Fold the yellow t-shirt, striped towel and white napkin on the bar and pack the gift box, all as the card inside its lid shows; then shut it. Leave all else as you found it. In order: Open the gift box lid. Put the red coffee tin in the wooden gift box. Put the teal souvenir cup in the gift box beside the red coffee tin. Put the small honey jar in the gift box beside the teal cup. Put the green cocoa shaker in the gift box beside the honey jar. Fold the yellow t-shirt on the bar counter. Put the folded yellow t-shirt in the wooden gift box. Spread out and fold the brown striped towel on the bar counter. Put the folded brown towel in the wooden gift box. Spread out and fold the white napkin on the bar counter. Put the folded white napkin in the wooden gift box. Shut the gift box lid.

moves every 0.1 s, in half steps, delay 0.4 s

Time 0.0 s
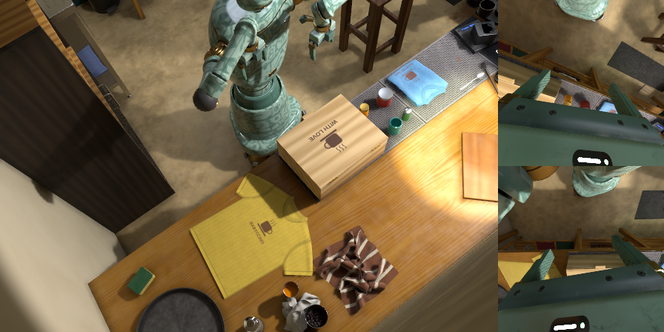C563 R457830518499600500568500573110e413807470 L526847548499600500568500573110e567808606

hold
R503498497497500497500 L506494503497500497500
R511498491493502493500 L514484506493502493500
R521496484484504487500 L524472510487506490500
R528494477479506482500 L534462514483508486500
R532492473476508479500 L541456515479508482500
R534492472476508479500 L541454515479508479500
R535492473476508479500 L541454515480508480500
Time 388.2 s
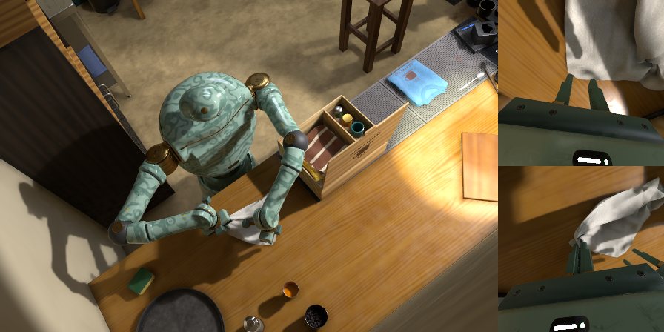C563 R419890371518598510586479546002e338829353 L464901365500600500530500596030e493829429

L494528500499480499500
L496518501497488500500
hold
L500498500500500500500
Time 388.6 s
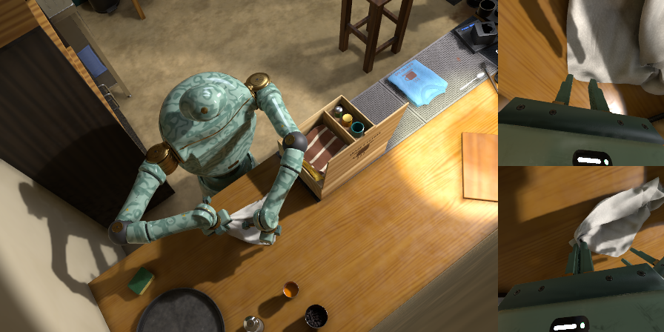C563 R419890371518598510586479546002e338829353 L463903365500600500524500597030e492831428

hold
hold
hold
L499500501
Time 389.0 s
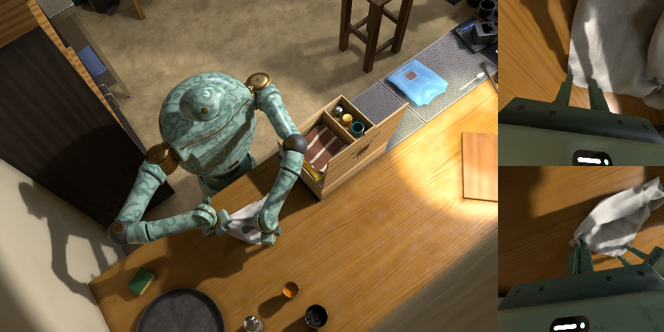C563 R420890370518598510586479546002e338830353 L463907365500600499515501599030e492833428

L499510501
L499520501501498501500
L499518501
L499510501499500501497
L499510501500500500496
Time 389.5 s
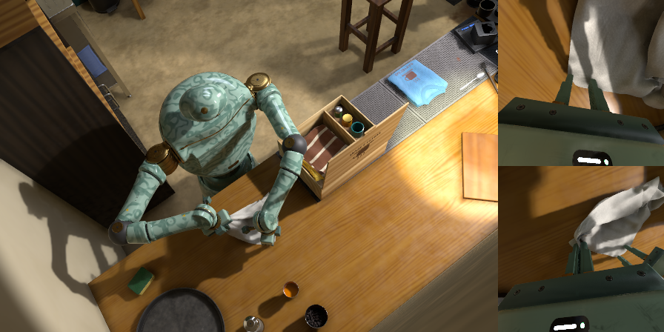C563 R420890371518598510586479546002e338830353 L463907364500600500515500599030e492833428

L500508500500500500500
L500506500500500500503
hold
hold
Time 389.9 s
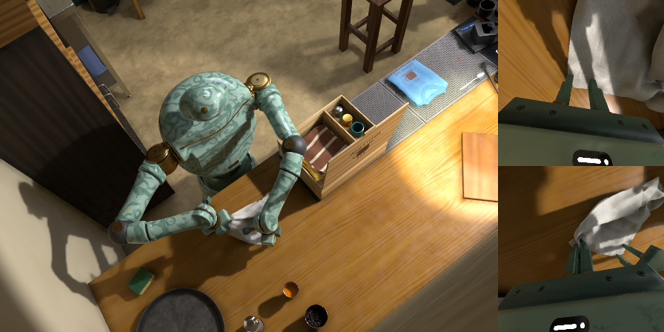C563 R419890371518598510586479546002e338829353 L462910365500600500514500599027e491835428

hold
L500504500
hold
hold
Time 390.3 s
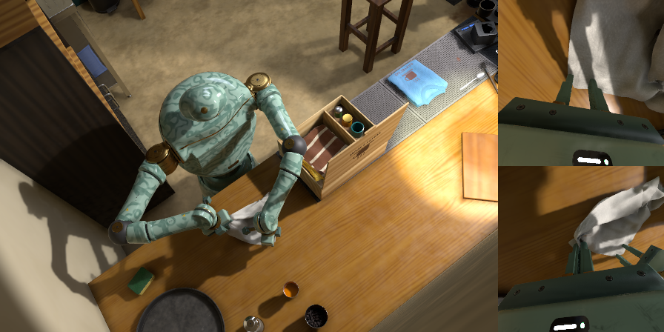C563 R419890371518598510586479546002e338830353 L462910364500600500514500599029e491835428

L500504503500500500495
hold
L500506500499500501495
hold
L500504500500500500497
hold
L500506500500500500497
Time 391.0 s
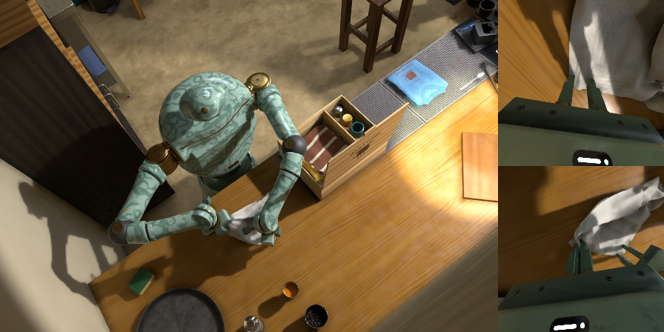C563 R419890371518598510586479546002e338830353 L462910365500600500514500599024e491835428

hold
L500504503
hold
L501506501500500500493
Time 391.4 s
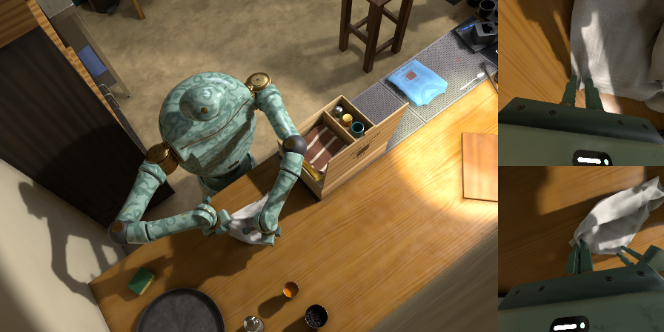C563 R419890371518598510586479546002e338830353 L462910364500600500514500599016e492835428

L500506503500500500493
L500506503500500500495
hold
hold
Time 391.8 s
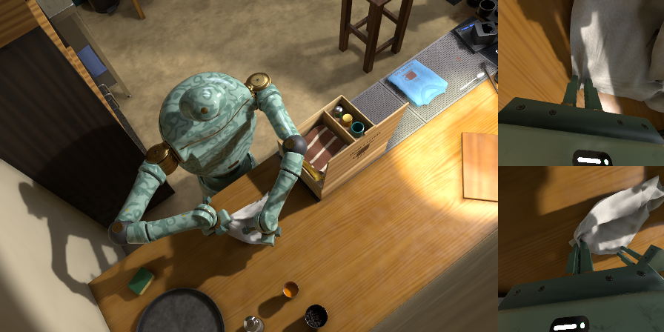C563 R419890371518598510586479546002e338830353 L462910364499600499514501599004e492835428

L501504501
hold
L500506503
hold
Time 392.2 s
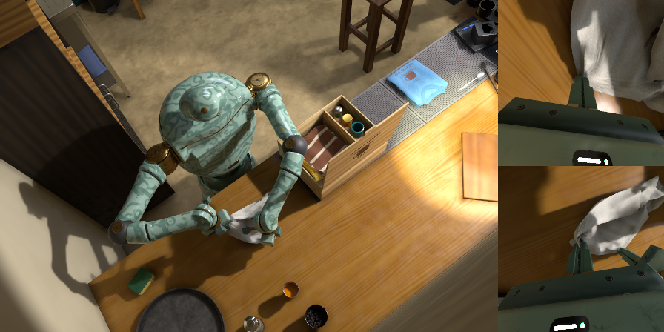C563 R419890371518598510586479546002e338830353 L462910364499600499514501599002e492835428

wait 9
R501494499 L500494503501500499500
R503488497 L500480503
R504480493499500499500 L503460503501498499500
R506474489497498497500 L506448506500494500500
R507468484497496497500 L509442508499488501500
R510466484496496499500 L510444510496482501500
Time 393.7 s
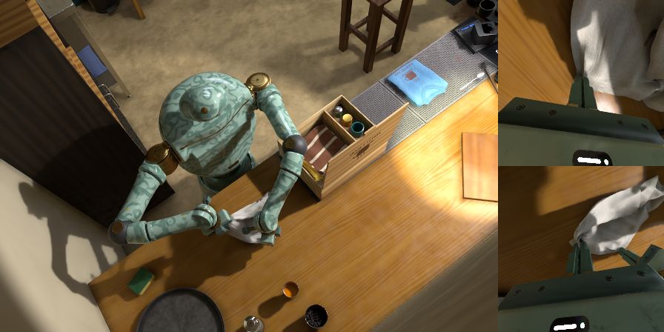C563 R420889370518598510586479546002e338829353 L462909365500600500514500599002e492835428

R511464483494496497500 L510446513496480501500
R511464480494496497500 L511444514496480501500
R511464480494496497500 L510444513496480501500
R511464480494496497500 L511444511496480501500
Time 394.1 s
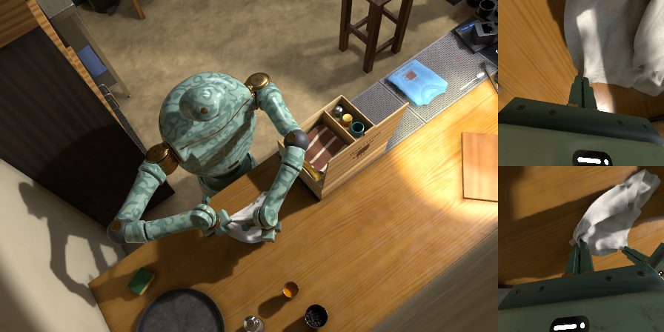C563 R421883368520598509585478548002e338828353 L464899366500600499508501600002e494829429

R510464482496496496500 L511446511496480501500
R511462480496496496500 L511444511496480501500
R515458479494496497500 L511444511494478503500
R521456479493498499500 L514446511492478503500
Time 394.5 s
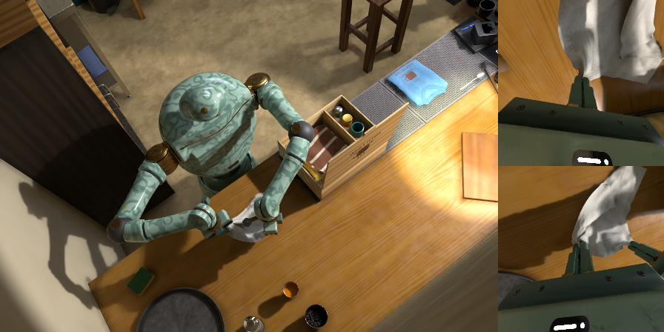C563 R424876363521597506583479551002e339824353 L466887368500600495493505600002e499821433

R523454477493498499500 L516446510492478503500
R523454474494498497500 L516444510492478503500
R523454474494498497500e523470503 L513444510490476501500
R524454476493498499500 L513444510490476501500
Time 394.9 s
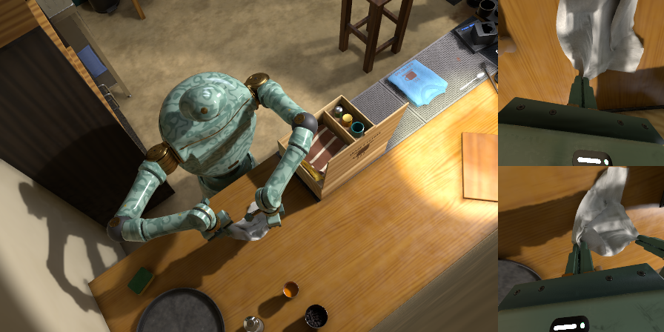C563 R427868359524597503581478554002e340821353 L468876370499600491478509597002e502815438

R523454477492498497500 L516446510492476503500
R521454476493500496500 L514444508492478503500
R523454474493500496500 L514444508490476501500
R523456477493498499500 L513446510490478501500
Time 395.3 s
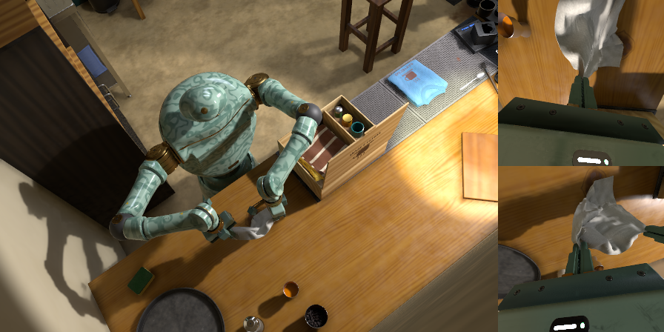C563 R432859353525597500581479555002e345816353 L471864372500599484462515591002e506808443

R518464482494498500500 L513456507493482501500
R513472487496500499500 L509468506496486501500
R504486493 L503482503497492500500
R500494497 L500494503
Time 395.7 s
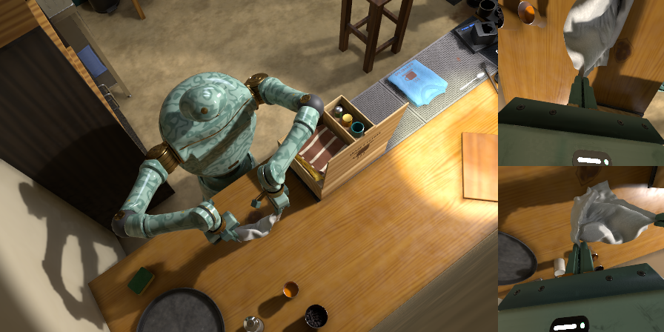C563 R436849348527596495580480557002e349811354 L475853374502597477447520582002e508803449

hold
hold
hold
hold
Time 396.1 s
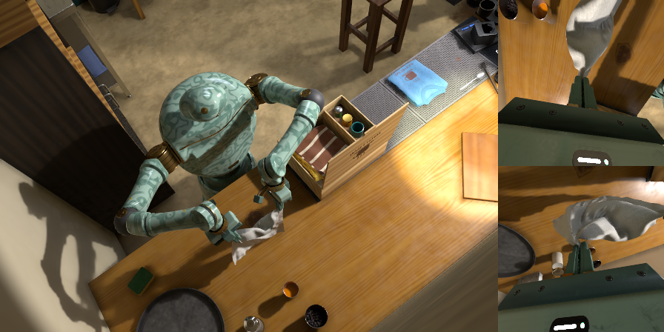C563 R439844346527596493580481558002e353808355 L476847374503597474440522577002e509800452

hold
hold
hold
hold
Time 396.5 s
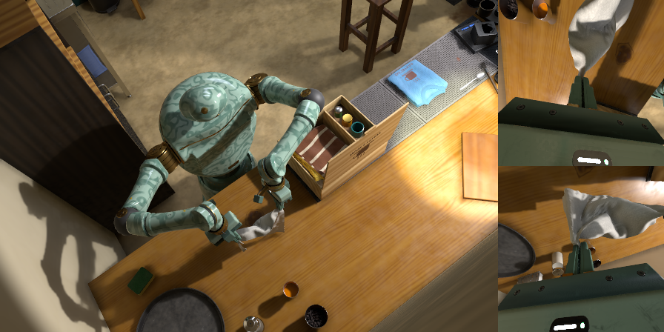C563 R439844346528596493580481558002e353808355 L476847375503597474440522577002e509800452

hold
hold
hold
hold
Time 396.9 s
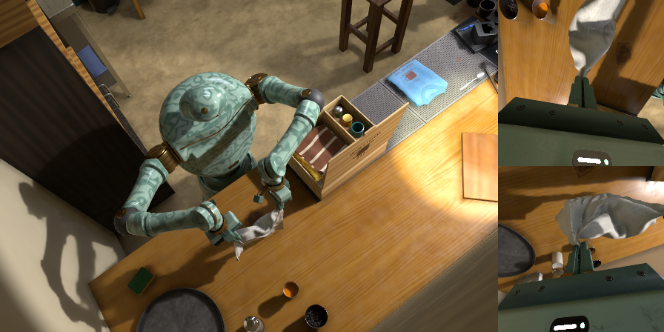C563 R439844346528596493580481558002e353808355 L476847375503597474440522577002e509800452

hold
hold
hold
hold
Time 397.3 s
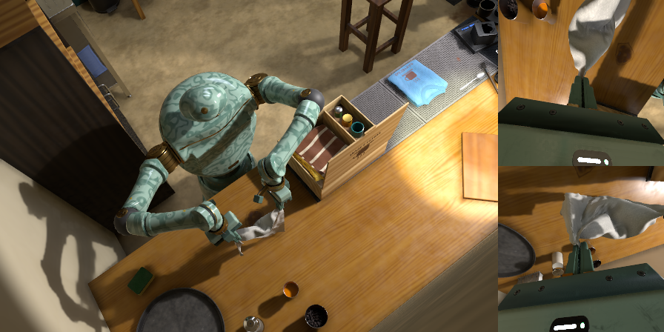C563 R439844346528596493580481558002e353808355 L476847375503597474440522577002e509800452

hold
hold
hold
hold
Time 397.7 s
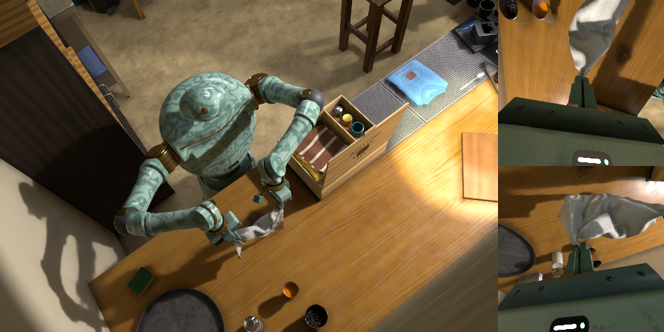C563 R439844346528596493580481558002e353808355 L476847375503597474440522577002e509800452

hold
hold
hold
hold
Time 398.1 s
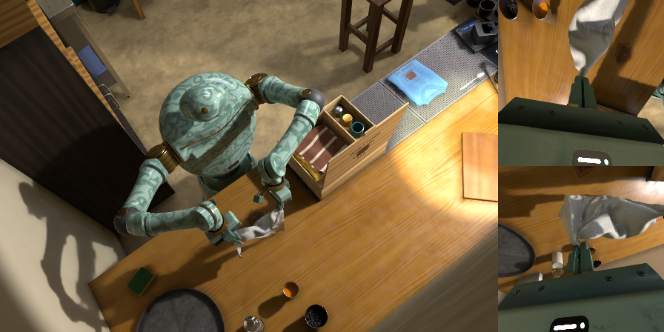C563 R439844346528596493580481558002e353808355 L476847375503597474440522577002e509800452

hold
hold
hold
hold
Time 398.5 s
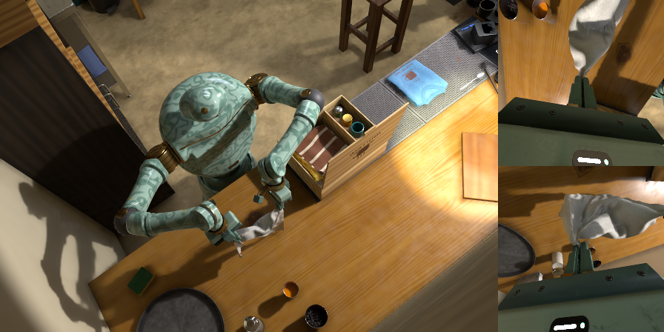C563 R439844346528596493580481558002e353808355 L476847375503597474440522577002e509800452

hold
hold
hold
hold
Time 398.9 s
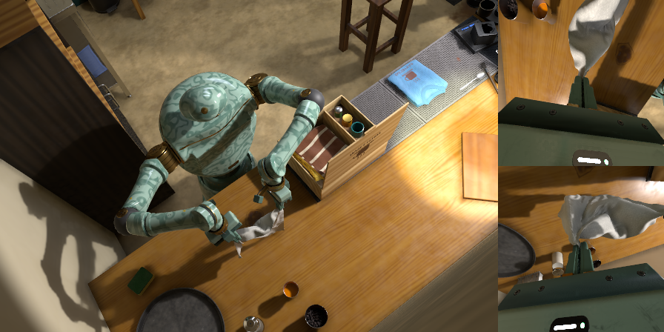C563 R439844346528596493580481558002e353808355 L476847375503597474440522577002e509800452

hold
hold
R500492500 L501492501
R497486497497500500500 L504486501499500499500
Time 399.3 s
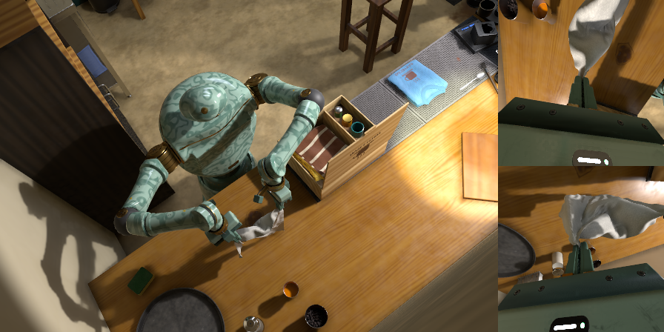C563 R439844346528596493580481558002e353808355 L476847375503597474440522577002e509800452

R496478496496502499500 L508478503496498496500
R496474493494502497500 L508472503496498493500
R494470492494504497500 L508468503497500494500
R494470492493504499500 L508468503497500494500
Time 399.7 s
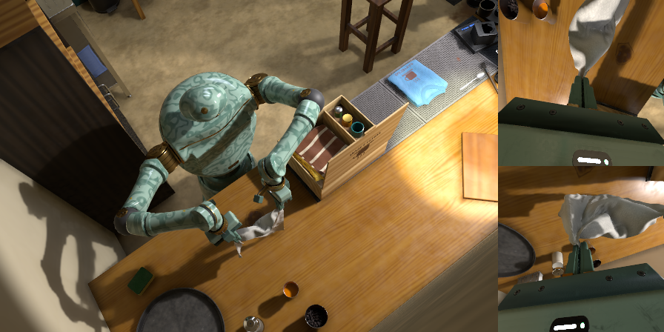C563 R439844345527596493580481558002e353808355 L477846374503597474441522577002e509799452

R496470493493504499500 L511470503497498494500
R497472492494502497500 L511470503496498493500
R496470490494502497500 L510470504494500494500
R494470492494504497500 L508470503496500496500
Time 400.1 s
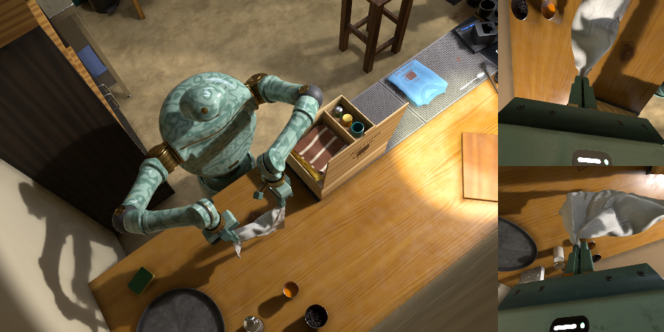C563 R438838344529595488581482556002e352806356 L478841375507596472441526576002e508796454

R496470493493504499500 L511468503497498494500
R496470493 L511468503497498494500
R494472492496502499500 L508468503496500493500
R494472492494504497500 L508470503496500493500
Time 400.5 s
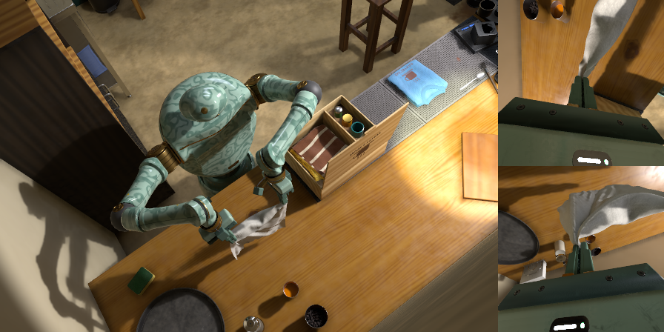C563 R437832341530594484582483555002e351803357 L481835375511594469442531575002e507793456

R496476493493504499500 L508476503
R497482494 L506482503497498497500
R499490499 L504492501
L501496501
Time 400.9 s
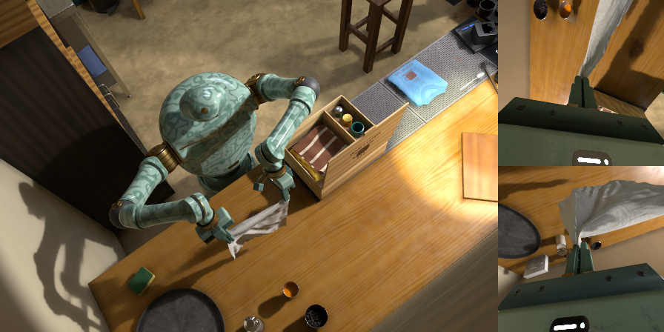C563 R436826340531593480582484554002e351801359 L483828376515593467443535574002e505790458

hold
hold
hold
hold
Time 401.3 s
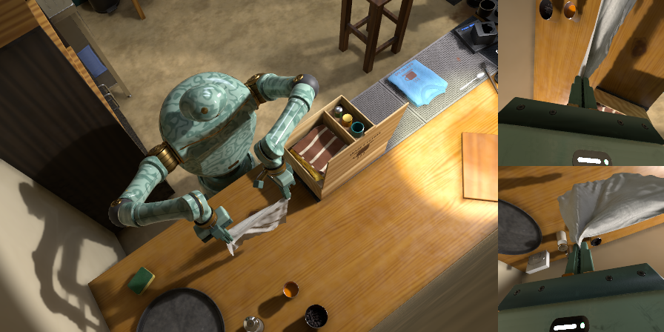C563 R436823339531592477583485553002e351799359 L484825376517592466443538573002e504788459

hold
hold
hold
hold
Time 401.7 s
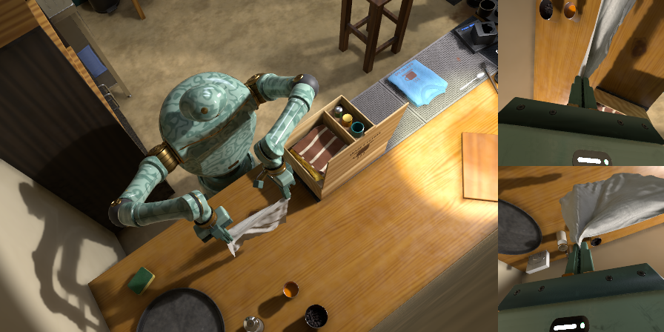C563 R436823339531592477583485553002e351799359 L484825376517592466443538573002e504788459

hold
hold
R503506494499500499500 L506504494
R510512484 L513512487500500497500
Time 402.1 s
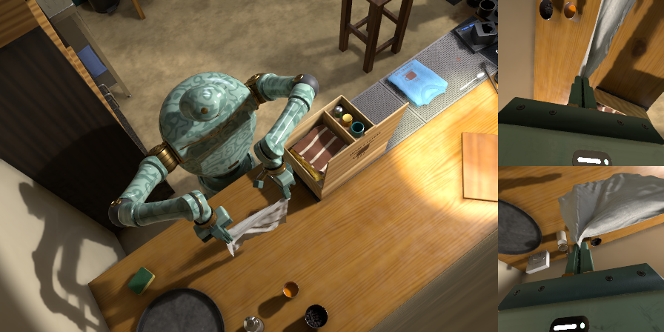C563 R436823339531592477583485553002e351799359 L484825376517592466443538573002e504788459

R518520476497500500500 L518520476499500496500
R524524470496500499500 L524524467497500497500
R527526467 L525526466497500497500
R525526466496500496500 L525526466496500496500
R525528466 L525526466496500496500
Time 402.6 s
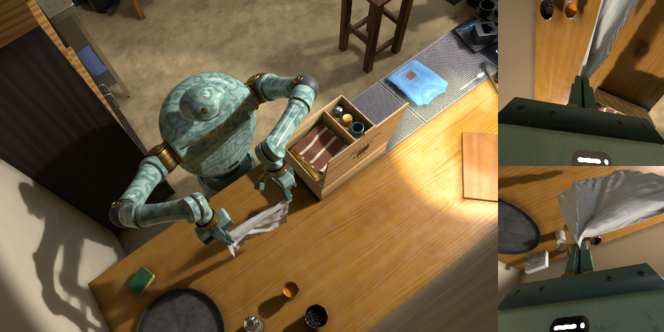C563 R437825337532592477583485553002e352800359 L485827374518592466443538573002e504789458

R525528466494500497500 L525528466496500496500
R527526467 L525528466
R524528470496500499500 L523530469497500497500
R515536482500500500500 L513536482500500500500
